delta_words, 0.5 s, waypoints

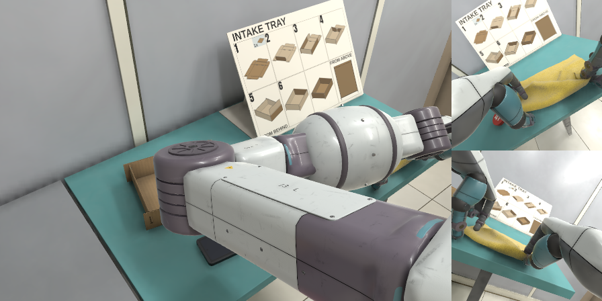R 481 684 797, -38 84 39, -43 -53 73, 0, tips 15 49 153, 26 63 155, 9 56 79. L 333 689 718, 8 100 5, 54 0 -84, 26, tips 21 -25 154, 22 -88 155, 9 -54 93. Base. Camera 710, 0 65 76, 100 1 0

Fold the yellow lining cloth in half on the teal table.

R away 1 tipaway 0 open 1t507518495i503482493m500500500 L left 1 down 5 tipaway 0 close 13t500491499i501510500m499500500 B500500500
